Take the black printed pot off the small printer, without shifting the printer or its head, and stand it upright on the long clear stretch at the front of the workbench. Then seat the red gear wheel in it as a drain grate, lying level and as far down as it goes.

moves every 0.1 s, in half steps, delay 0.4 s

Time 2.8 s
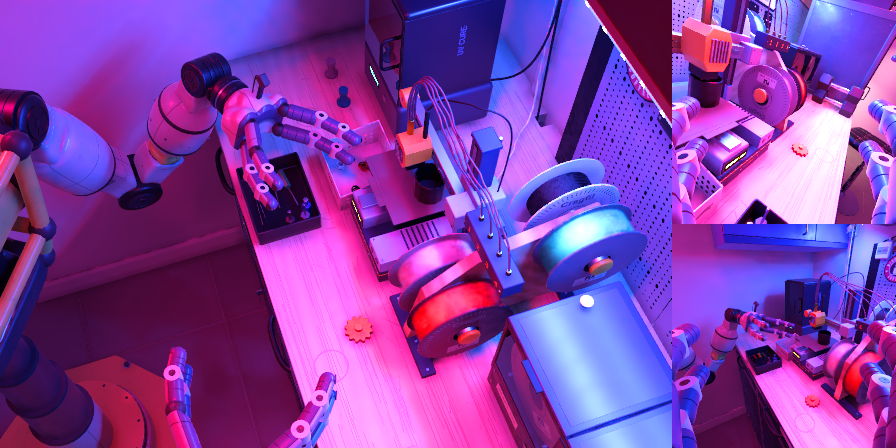C559 R461800365519507598598500481201t529383735i529616735m471616735r471384735e370884265 L480851499569507428433468432202t529617735i529383734m471383734r471617734e358945557

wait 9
Ri500498500m500498500r500502500
Ri500497500m500497500r500503500
Ri500486504m500486504r500514504
Ri500486504m500486504r500514504
Ri500486504m500486504r500514504
Ri500486503m500486503r500514503
Ri500486503m500488502r500512502
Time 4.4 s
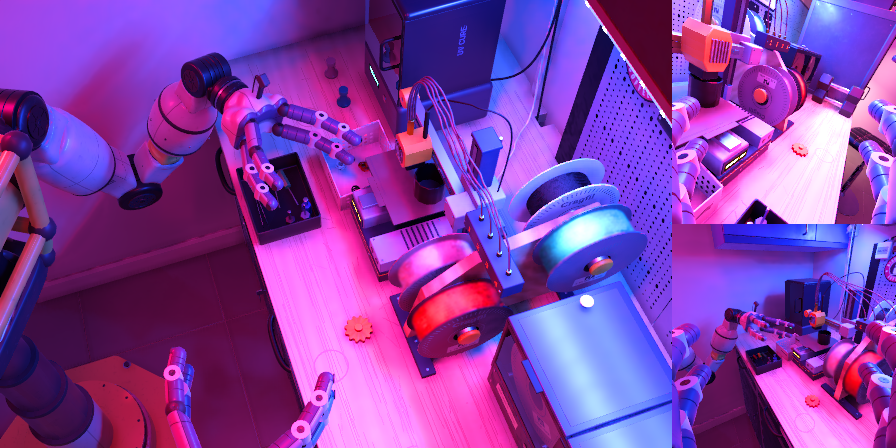C559 R461800365519507598598500481201t529383735i529613735m471613735r471387735e370884265 L480851499569507428433468432202t529617735i529383734m471383734r471617734e358945557

Ri500486502m500491501r500509501
Ri500486502m500493500r500507500
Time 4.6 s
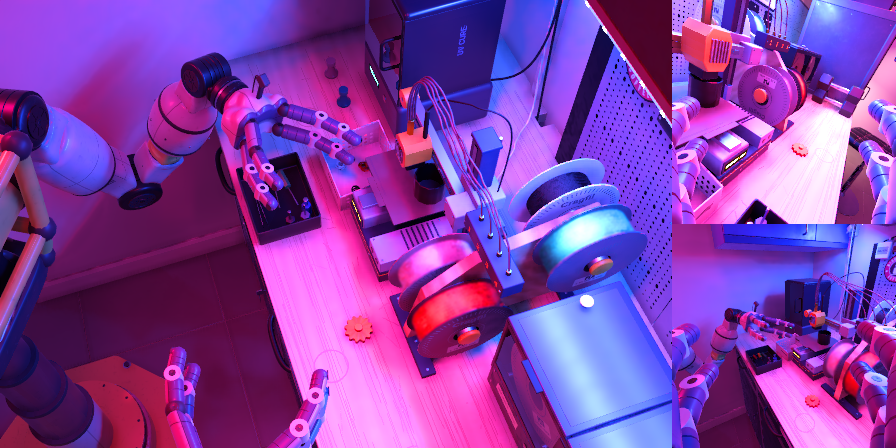C559 R461800365519507598598500481193t529383735i529602738m471602738r471398738e370884265 L480851499569507428433468432202t529617735i529383734m471383734r471617734e358945557

Ri500486502m500494500r500506500
Ri500487501m500494500r500506500
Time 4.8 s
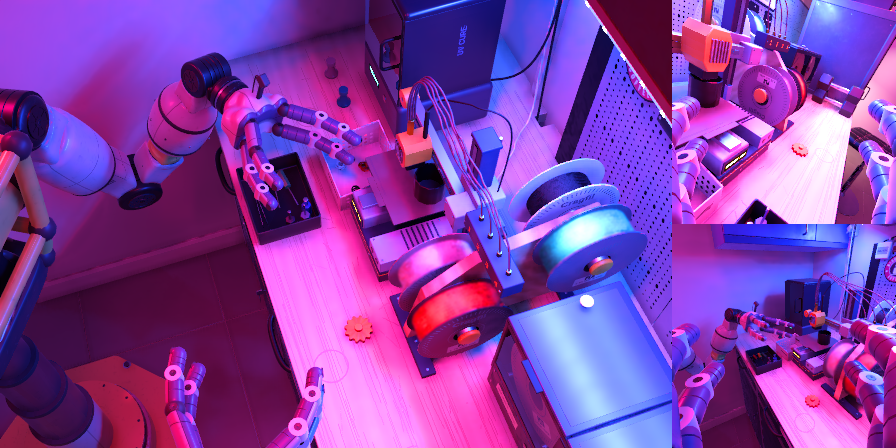C559 R461800365519507598598500481185t529383735i529594740m471594740r471406740e370884265 L480851499569507428433468432202t529617735i529383734m471383734r471617734e358945557

Ri500491500m500495500r500505500
Ri500494500m500495500r500505500
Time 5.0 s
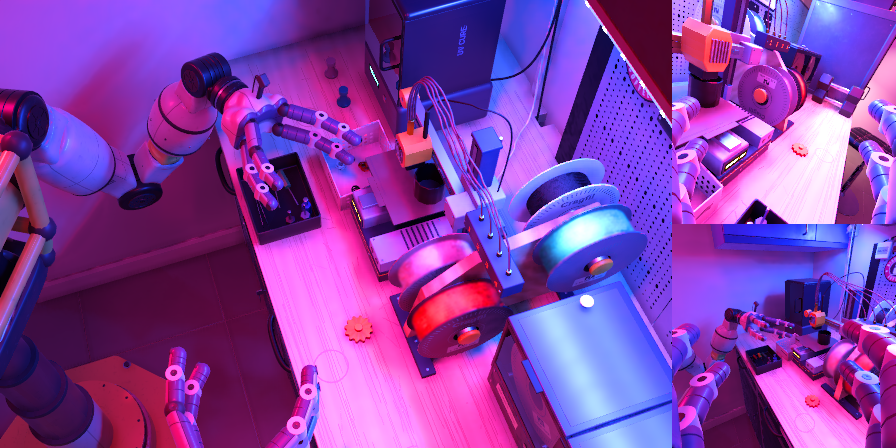C559 R461800365519507598598500481176t529383735i529585742m471589741r471411741e370884265 L480851499569507428433468432202t529617735i529383734m471383734r471617734e358945557

R501502503500502500500i500495499m500496499r500504499 L501500503
R503510521499510502500i500495499m500496499r500504499 L502496523502494497500
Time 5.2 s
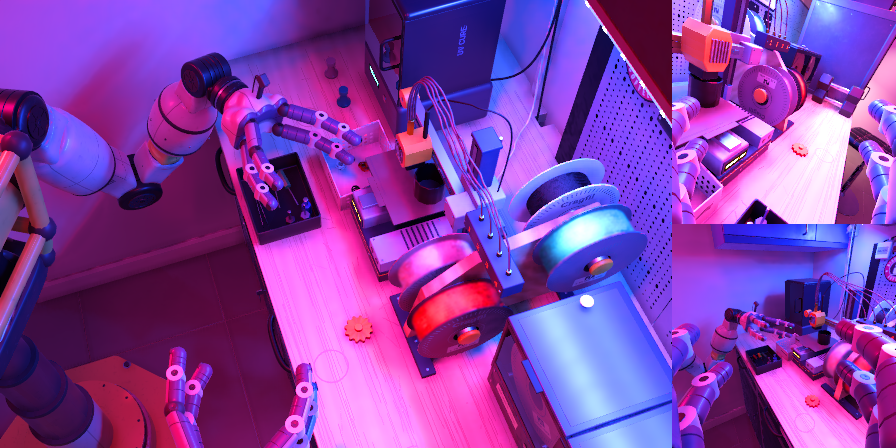C559 R461800365519507598598500481167t529383735i529576743m471585741r471415741e370884265 L480851499569507428433468432202t529617735i529383734m471383734r471617734e358945557

R506518542498518506500i500496499m500496499r500504499 L505494547506486494500
R507526565497528508500i500496499m500495499r500505499 L507490572507478493500
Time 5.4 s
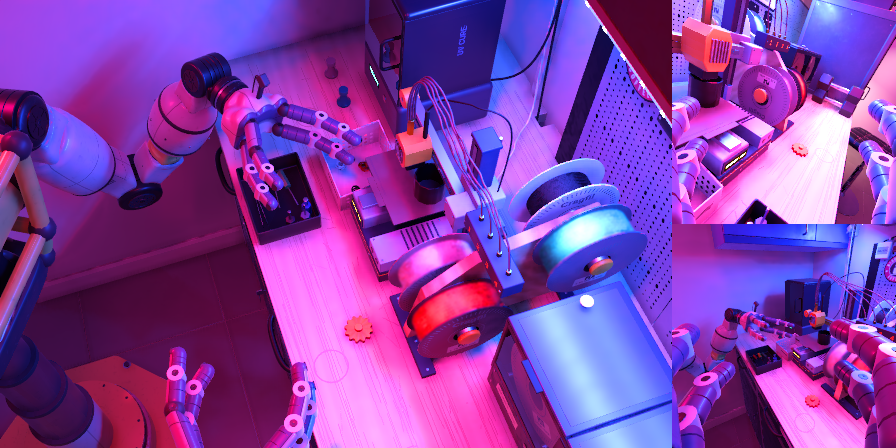C559 R461800365519507598598500481161t529383735i529570743m471582740r471418740e370884265 L480851499569507428433468432202t529617735i529383734m471383734r471617734e358945557

R511532577496534509500i500496499m500495499r500505499 L509488588508472491500
R512536583496536509500i500496499m500495499r500505499 L510486598512470489500e478504507
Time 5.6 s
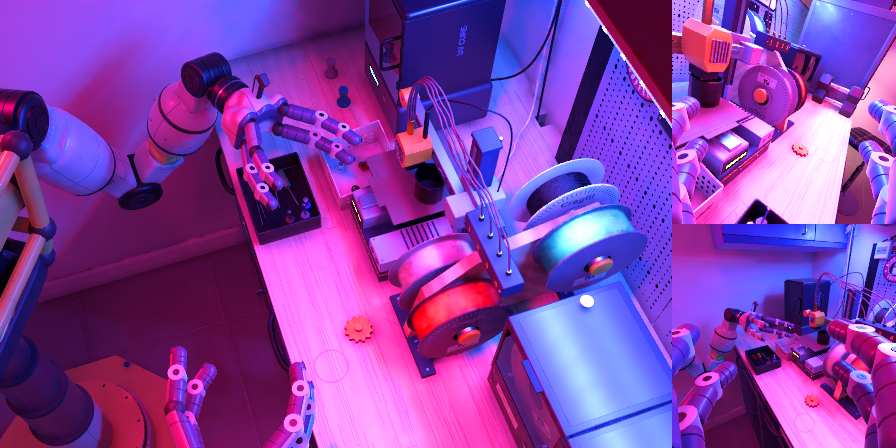C559 R461801365521507598598500479158t529383735i529567742m471578740r471422740e370884264 L480851499570507429434469432202t529617735i529383734m471383734r471617734e358945557

R512534587496536509500i500496499m500495499r500505499e499498497 L512486604512468489500
R514536588496536509500i500496499m500495499r500504499e516494513 L514486605511466488500
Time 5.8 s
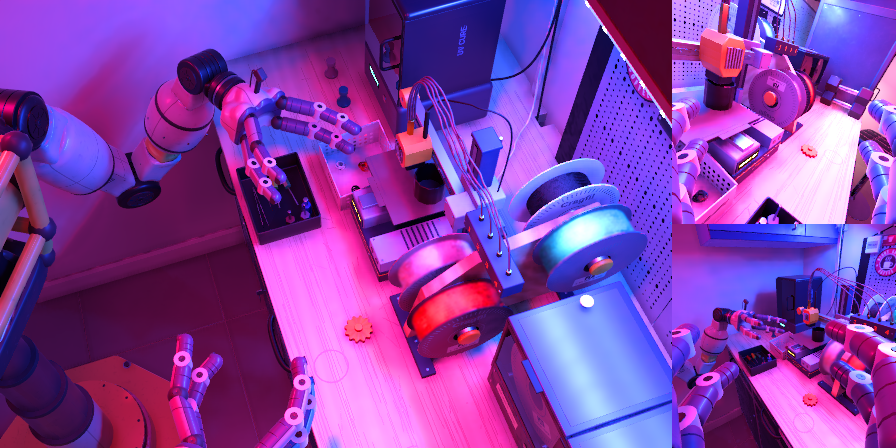C559 R462803371528509596596502472156t529383735i529565742m471576739r471424739e368886264 L481850505574507433437472427202t529617735i529383735m471383735r471617734e357945558

R515538594494536508500i500496499m500496499r500504499e536496533 L513486607511466488500
R516536595494536508500i500496499m500496499r500504499e555498555 L511488606512466489500
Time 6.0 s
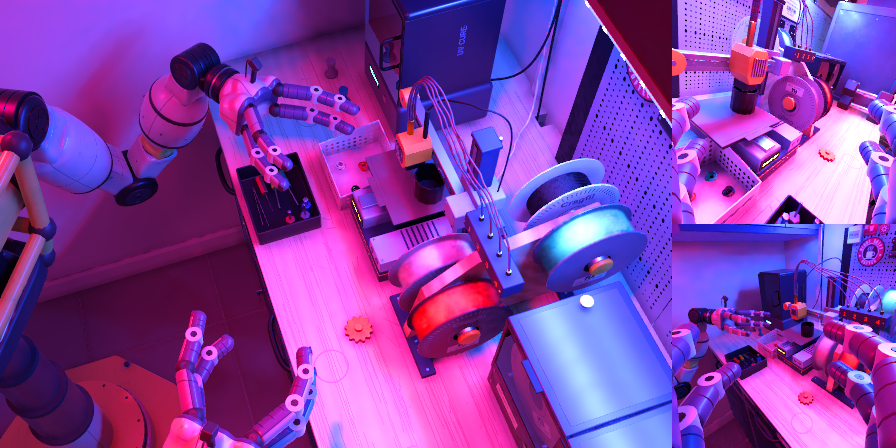C559 R464807379540512591591505460153t529383735i529562741m471572739r471428739e366886262 L482849516581507441444477420202t529617735i529383735m471383735r471617734e355945560

R519536601494536508500i500497498m500496498r500504498e571498581 L516488606512464489500
R522536604493536510500i500497498m500496498r500504498e581498602 L515488596511468488500
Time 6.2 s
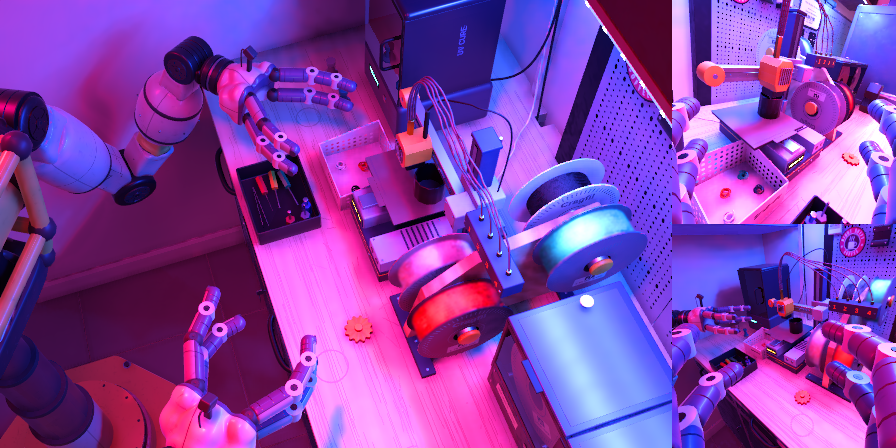C559 R467811388551515585585508448151t529383735i529560740m471569738r471431738e366886261 L484847527587506451452483414202t529617735i529383735m471383735r471617735e353945561

R522536604493534510500i500497498m500496498r500504498e585492618 L511488584508472488500
R526536606493532510500i500496498m500497499r500503499e581488628 L508494568506476492500
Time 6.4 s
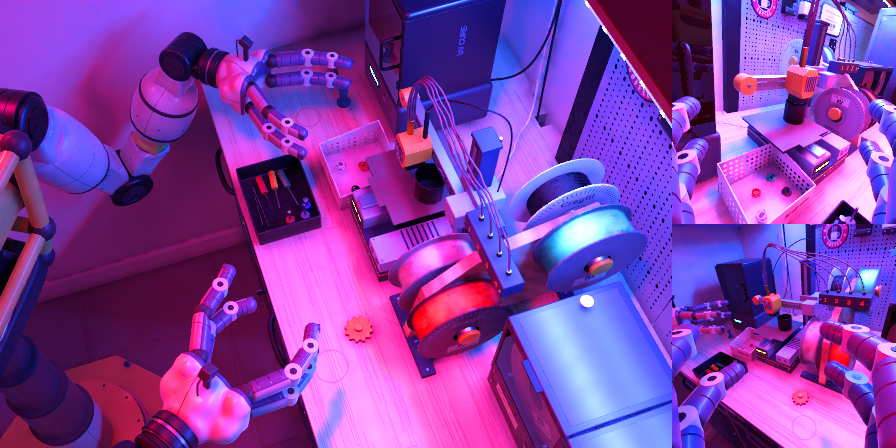C559 R469815397561519577577509437148t529383735i529557740m471567737r471433737e369885264 L485845539592503461462489408202t529617735i529383735m471383735r471617735e351945561

R530536611493532510500i500495498 L506496552504482493500
R531536609492528509500i500495498r500501500 L503496528502488497500
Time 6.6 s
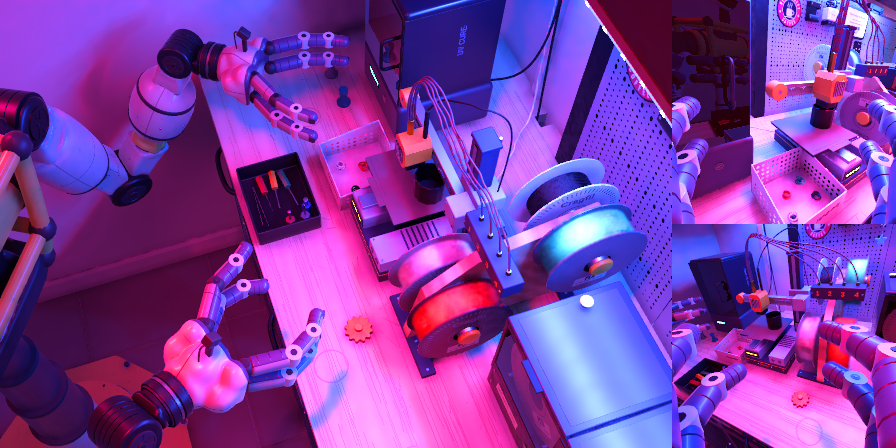C559 R472819407570522568567511427146t529383735i529555738m471564736r471436736e376885273 L487844551596501473473494404202t529617735i529383735m471383735r471617735e350945561

R532536608492526509500m500499500
R535534603493522507500e552452609
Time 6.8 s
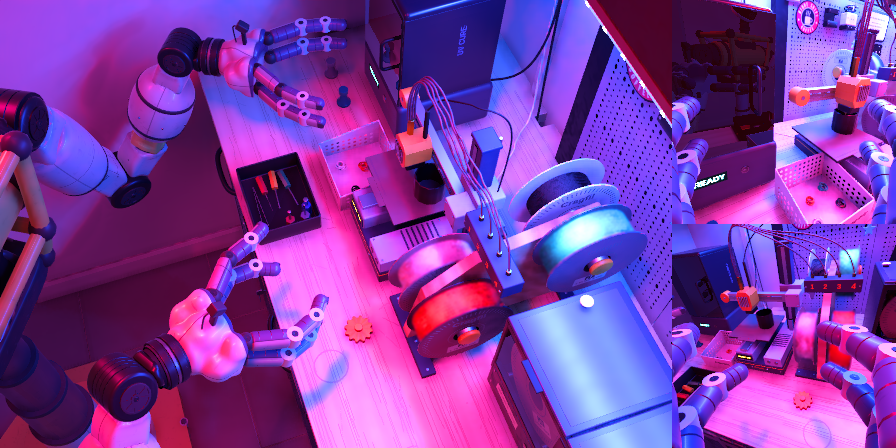C559 R474823417577526559558512419144t529383735i529553737m471561735r471439735e385885284 L488843559598499481481498402202t529617735i529383735m471383735r471617735e349946560

R537534606492518504500e553414579
R541532604491512503500e552382549
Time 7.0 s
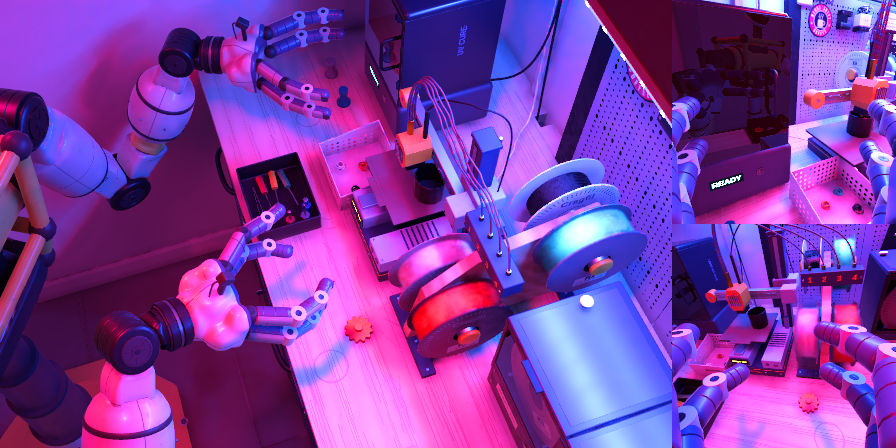C559 R478827428582530549548512413140t529383735i529549736m471560735r471440735e393883299 L489842564599497486486500401202t529617735i529383735m471383735r471617735e349946558

R546532600492506504500e546368535
R551534594493498503500e534372520
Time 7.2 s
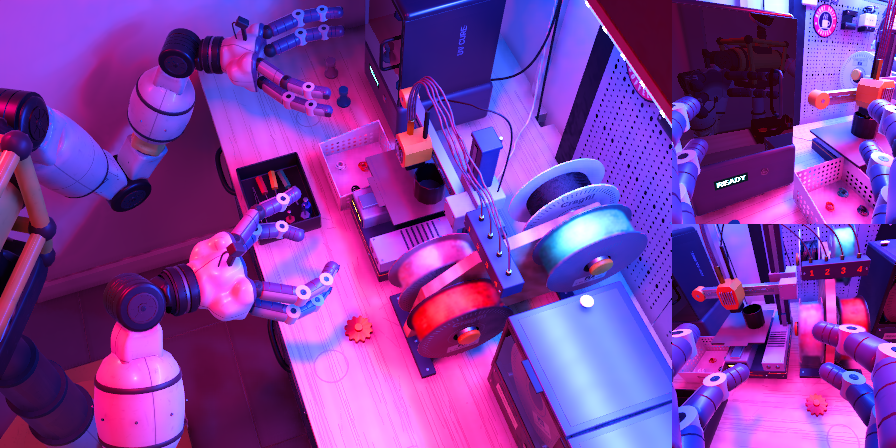C559 R482831439585534541539511409138t529383735i529547735m471560735r471440735e399880312 L489842564599497488488500401202t529617735i529383735m471383735r471617735e349947558

R558536586494490498500e522406522 L500502500
R567538580496482495500e509462523
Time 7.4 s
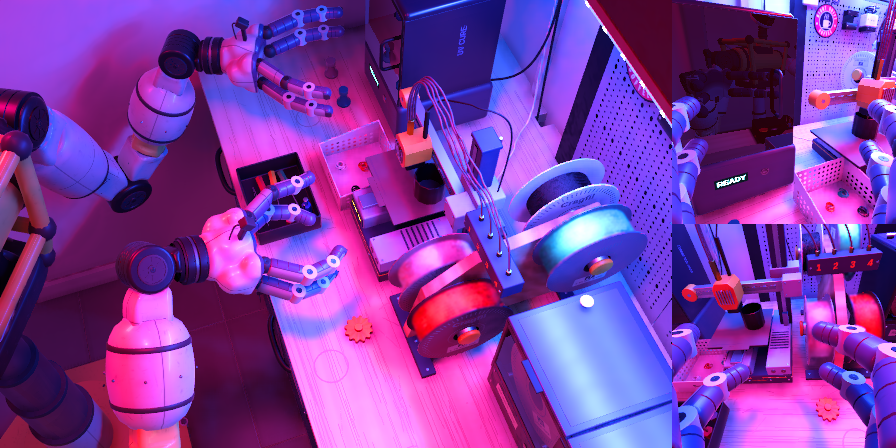C559 R486835450587536534533509406138t529383735i529547735m471560735r471440735e405872321 L489842565599497488488500401202t529617735i529383735m471383735r471617735e350947557

R568542574498476492500e500508514
R565546558501476488500
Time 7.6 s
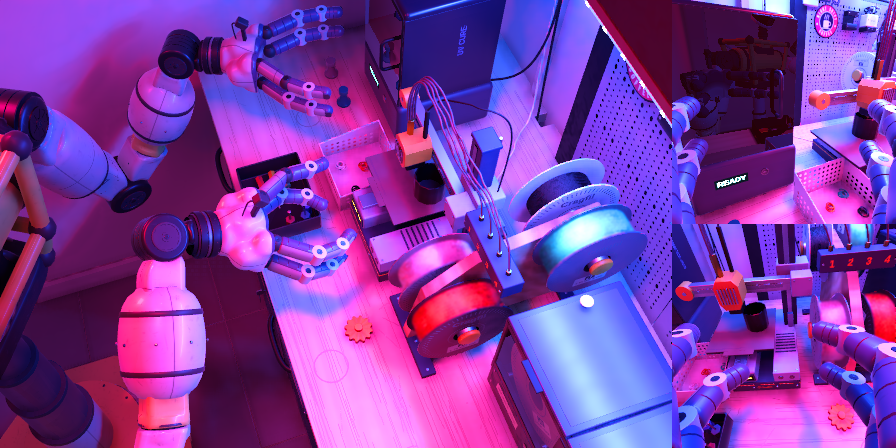C559 R491838460588538530530506405138t529383735i529547735m471560735r471440735e410858326 L489842565599497488488500401202t529617735i529383735m471383735r471617735e349947557

R558546543504478486500
R540536527506486487500e497512483
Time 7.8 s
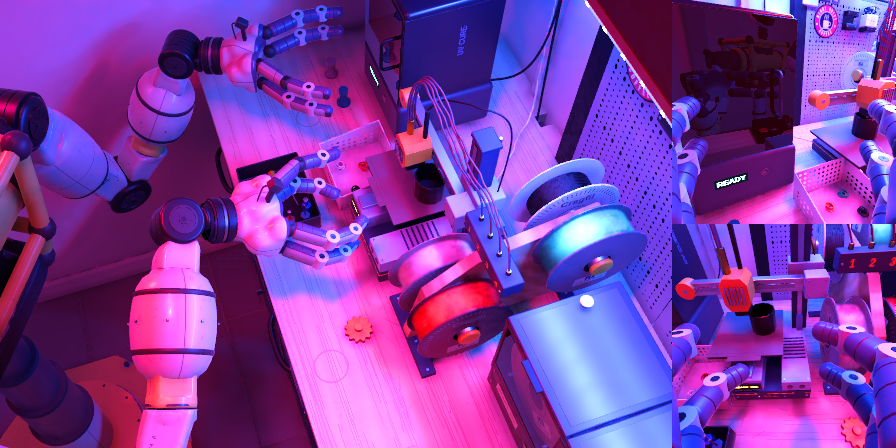C559 R498842469587537531532503405138t529383735i529547735m471560735r471440735e413847330 L489842565599497488488500401202t529617735i529383735m471383735r471617735e349947557

R524526514505492489500e505454474
R515518510506494492500e510400473
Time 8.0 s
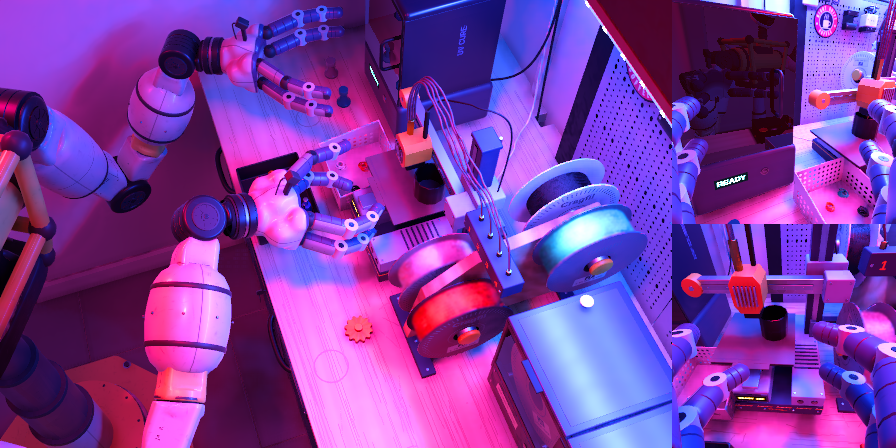C559 R505846477586535537539501408138t529383735i529547735m471560735r471440735e413847334 L489842565599497488488500401202t529617735i529383735m471383735r471617735e349947557

R511514502502496497500e508414481
hold
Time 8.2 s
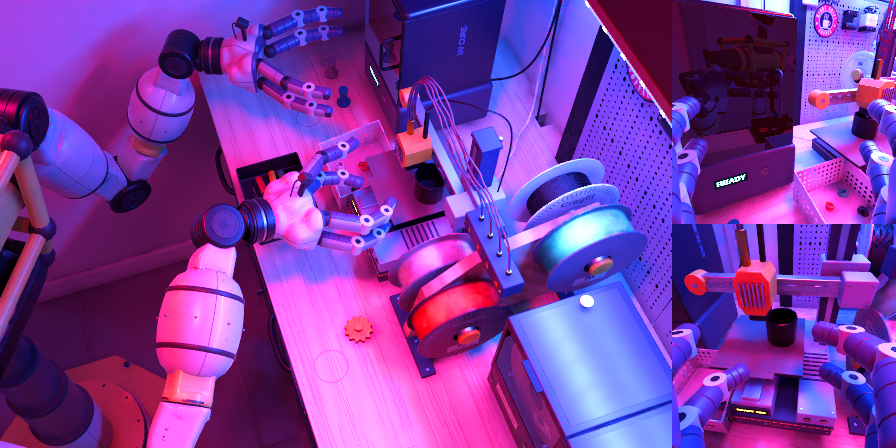C559 R511851482585531542544500410138t529383735i529547735m471560735r471440735e412850334 L489842565599497488488500401202t529617735i529383735m471383735r471617735e349947557

hold
hold
